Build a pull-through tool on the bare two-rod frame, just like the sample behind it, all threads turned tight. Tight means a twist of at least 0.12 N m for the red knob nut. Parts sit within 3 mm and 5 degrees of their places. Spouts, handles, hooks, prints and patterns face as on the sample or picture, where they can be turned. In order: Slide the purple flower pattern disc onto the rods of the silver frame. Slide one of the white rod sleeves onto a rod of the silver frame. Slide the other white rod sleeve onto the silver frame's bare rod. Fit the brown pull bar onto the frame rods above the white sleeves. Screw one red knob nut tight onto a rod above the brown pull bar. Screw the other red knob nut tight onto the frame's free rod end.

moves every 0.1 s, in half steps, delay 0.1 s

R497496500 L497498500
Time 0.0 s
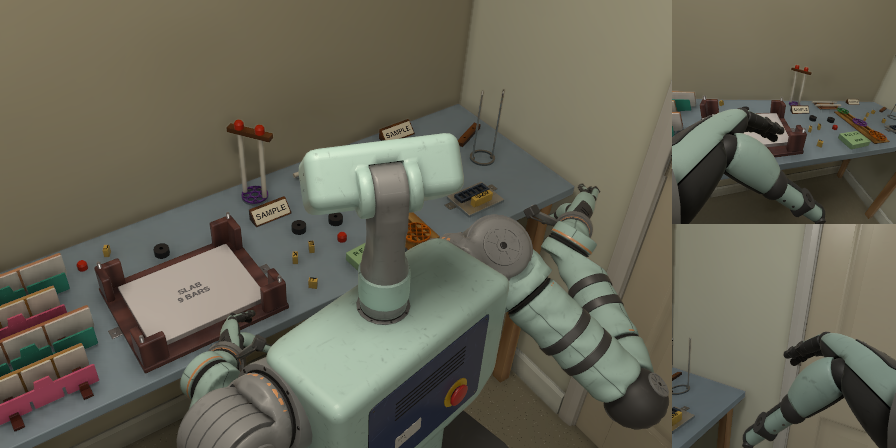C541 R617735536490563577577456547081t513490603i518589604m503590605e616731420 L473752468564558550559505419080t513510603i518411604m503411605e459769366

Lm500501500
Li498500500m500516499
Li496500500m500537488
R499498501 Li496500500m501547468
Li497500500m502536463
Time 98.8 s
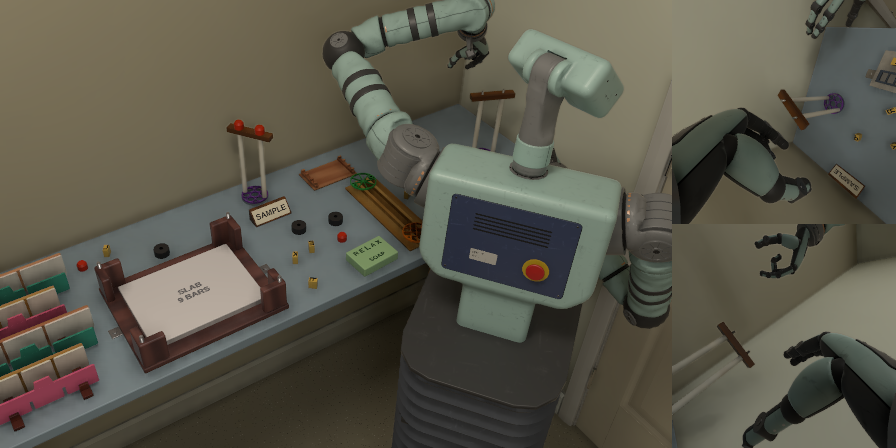C541 R625761627499539592485409539081t513490603i518589604m503590605e669792521 L576720648453583530417471453026t513487604i513434606m505464562e507696616

L430510526501472496500
L447508521501478499500
L466504511501484499500
L484500504
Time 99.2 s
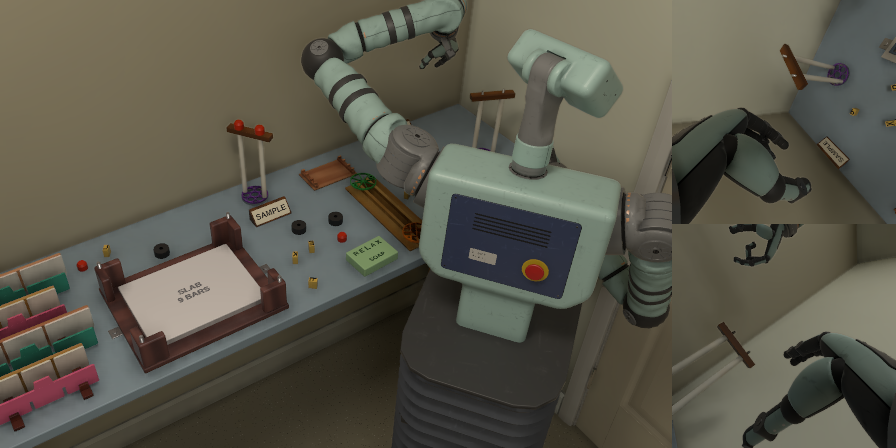C541 R625761627499539592485409539081t513490603i518589604m503590605e669792521 L561723653450584521428473436026t513487604i513434606m505464562e497697611

hold
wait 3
Lt500501501
Lt500503501i501496501m500500504
Lt500510501i502489501m499496519
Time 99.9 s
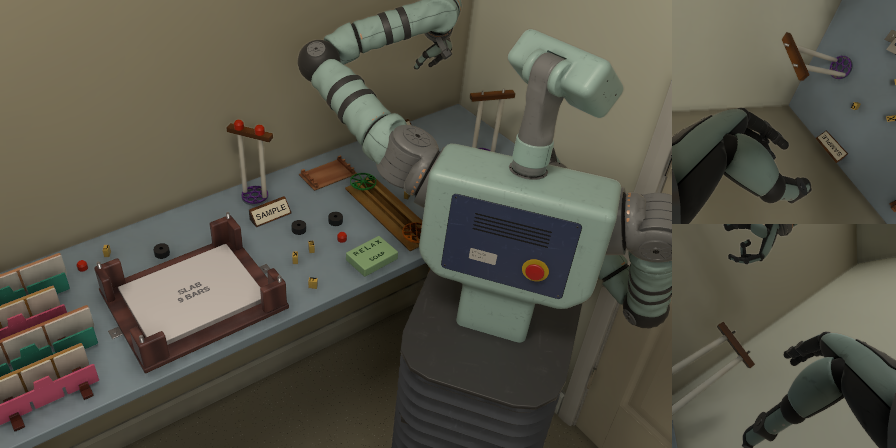C541 R625761627499539592485409539081t513490603i518589604m503590605e669792521 L558724654450584519430474434026t513488604i513434606m505464562e496697610

Lt500517500i504483500m498476537
Lt500519498i505484498m499456537
Lt500514498i505488498m499453523
Lm502467507
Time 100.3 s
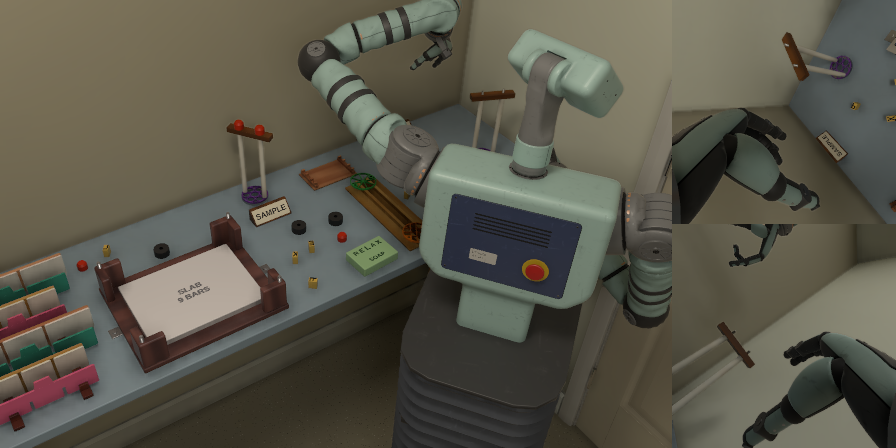C541 R625761627499539592485409539081t513490603i518589604m503590605e669792521 L559724654450584519430474434060t513503605i516416606m503444598e496697610

Lm502484500
hold
hold
B499501503
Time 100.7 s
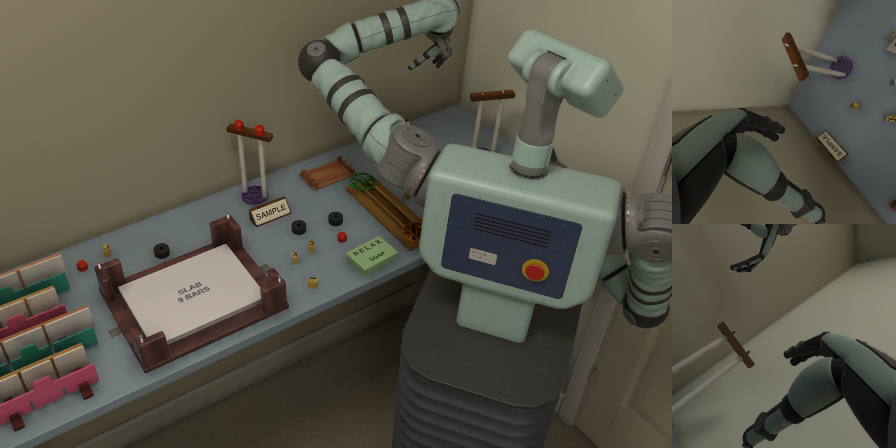C541 R625761627499539592485409539081t513490603i518589604m503590605e669792521 L559724654450584519430474434080t513511603i520411604m505411605e496697610

B497504510
B495509521
B492513533
B489517544
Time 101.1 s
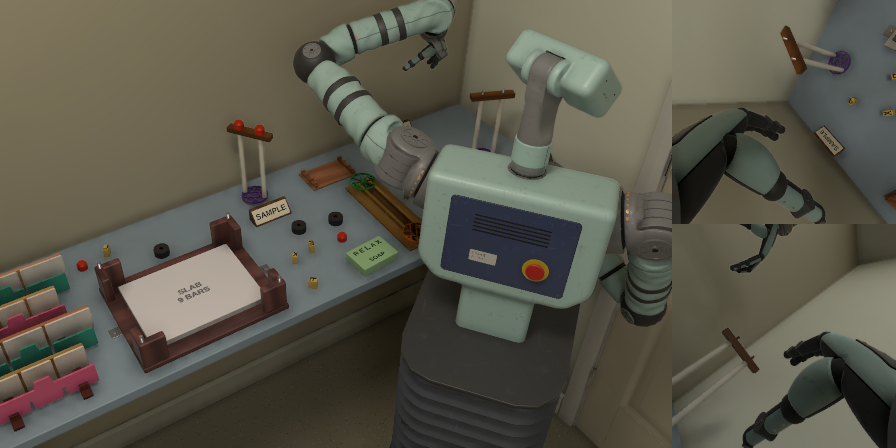C541 R620761627496539592484409538081t513490603i518589604m503590605e666792523 L553724653449584518432474431080t513511603i520411604m505411605e491697606

B486521553
B484524561
B482526567
B480528572
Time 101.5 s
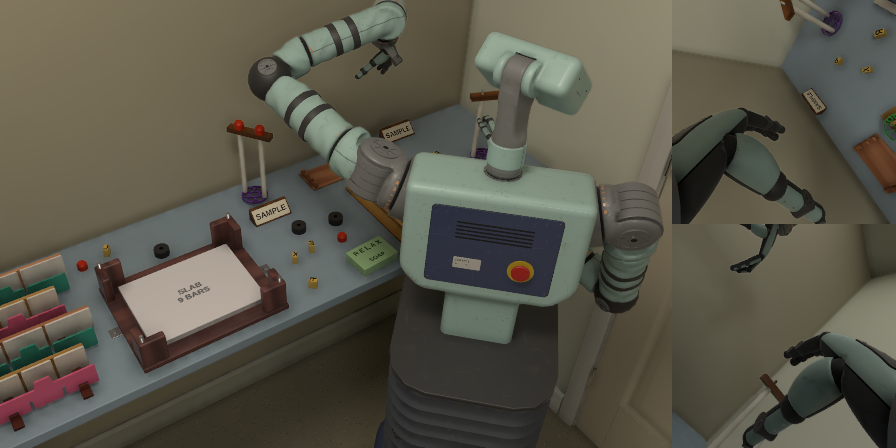C541 R591761628482539590478409535081t513490603i518589604m503590605e654792533 L521724643447584510444474422080t513511603i520411604m505411605e467697587

B479530576
B479530578
B479530577
B480529575
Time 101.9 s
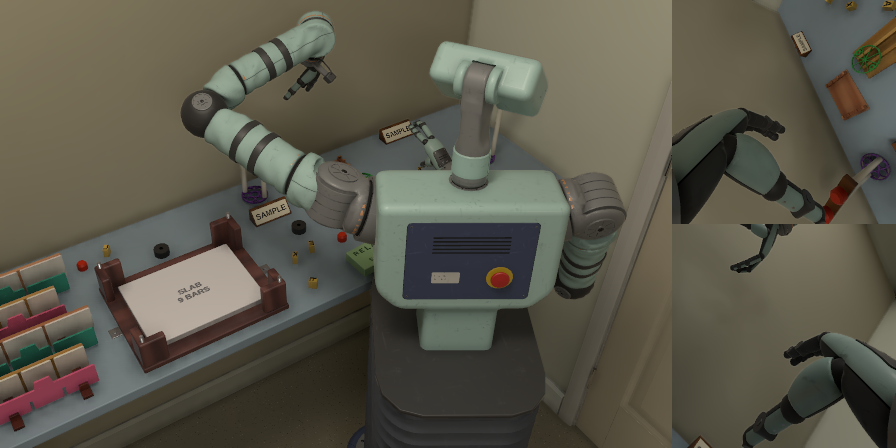C541 R549761622462539584471409529081t513490603i518589604m503590605e633792543 L478724620447585497463474411080t513511603i520411604m505411605e439697554

B481527572
B482525567
B484523559
B487520550
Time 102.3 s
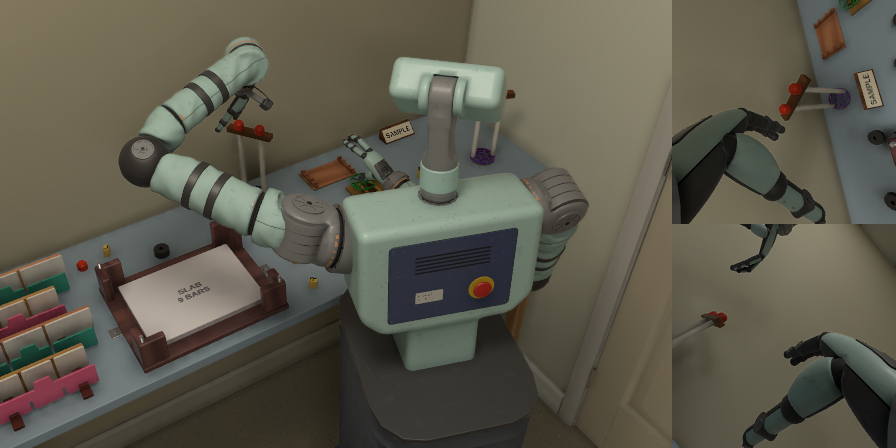C541 R512761607444539573465409522081t513490603i518589604m503590605e611792548 L443724589449585486483474405080t513511603i520411604m505411605e420697516

B490517542
B492512532
B495508520
hold
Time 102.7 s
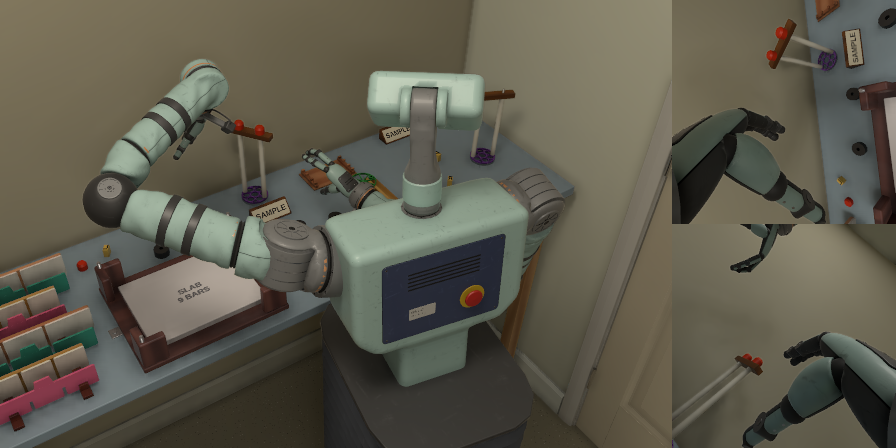C541 R492761594435539565462409517081t513490603i518589604m503590605e598792549 L425724567451585479496474404080t513511603i520411604m505411605e412697492

hold
hold
hold
hold
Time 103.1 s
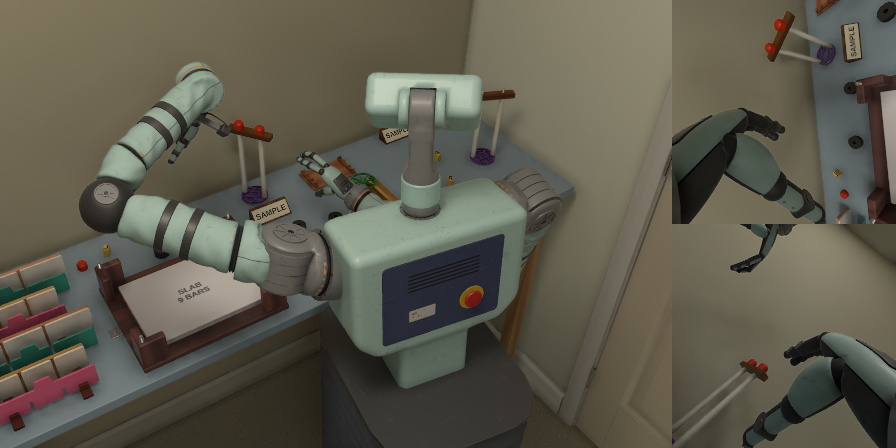C541 R491761593434539564462409517081t513490603i518589604m503590605e596792549 L424724566451584478497474404080t513511603i520411604m505411605e411697490

hold
hold
hold
hold
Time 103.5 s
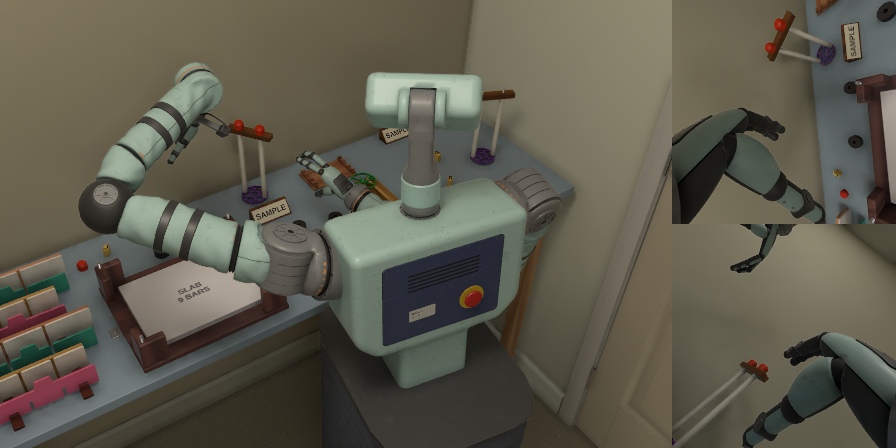C541 R490761592434539564462409517081t513490603i518589604m503590605e596792549 L424724565451585479497474403080t513511603i520411604m505411605e411697490

L486508503503494500500t500495501i500508501m500506500
L465522504506488497500t500490501i500513501m500511500
L445538506509484494500t500487501i500514500m500513500
L431548509511478492500t500487500i501511500m500512500
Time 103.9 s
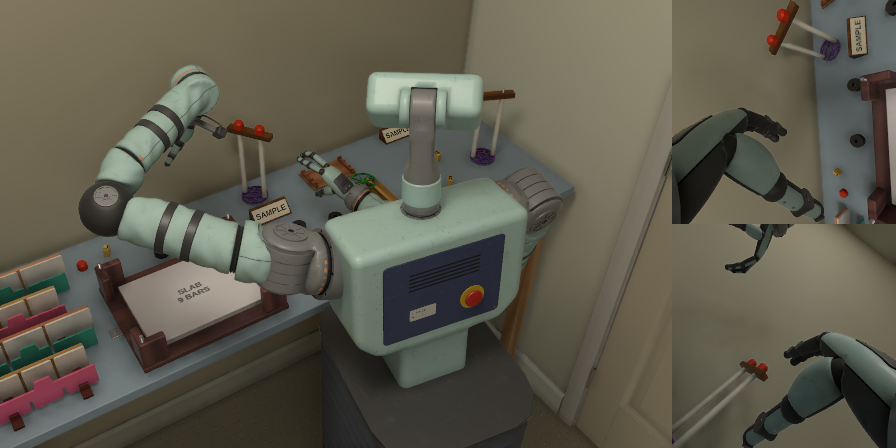C541 R491761593434539564462409517081t513490603i518589604m503590605e596792549 L420726566453585478501476403076t513506604i519419605m505416605e411699488

L422556509513474490500t500488500i501512500m500512500
L421562505513474490500t500488500i500506500m500511500
L424566499514474489500t500494500i500505500m500505500
L424568496513472487500t500496500i500503500m500504500
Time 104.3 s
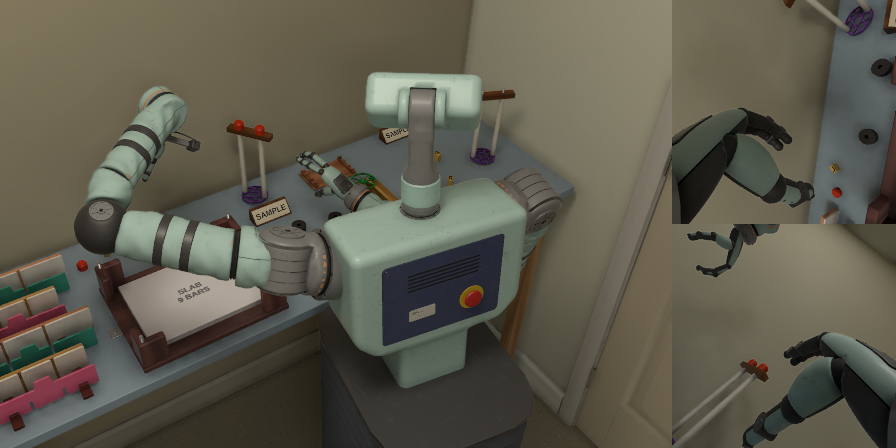C541 R490761593434539564462409517081t513490603i518589604m503590605e596792549 L404739568464590478518483403046t513491605i520433605m505431605e409705484

L424568493513472487500t500497500i500503500
L425570489514474486500t501484497i499509499m500508498
L425570486514474486500t500498500i500502500m500501500
L424570485516474485500t500502500i500498500
